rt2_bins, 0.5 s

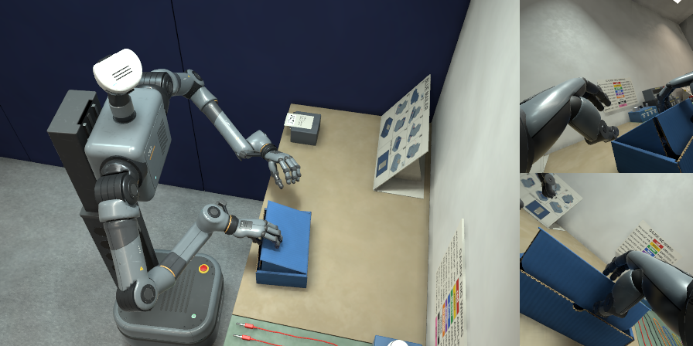R 482 -111 919, 46 -1 -89, 89 1 46, 57, tips 17 13 124, 27 86 125, 6 87 125, -16 84 121. L 522 104 967, 39 -79 -47, -55 22 -81, 43, tips 17 -17 123, 26 -76 125, 6 -77 125, -15 -77 121. Base. Camera 603 -1050 2406, -9 63 -77, 99 12 -2

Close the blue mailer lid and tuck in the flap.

0 118 128 123 128 193 127 115 128 126 128 128 129 128 128 126 128 128 127 128 128 131 130 128 128 128 140 128 128 128 128 128 128 128 128 128 128 128 128 128 128 128
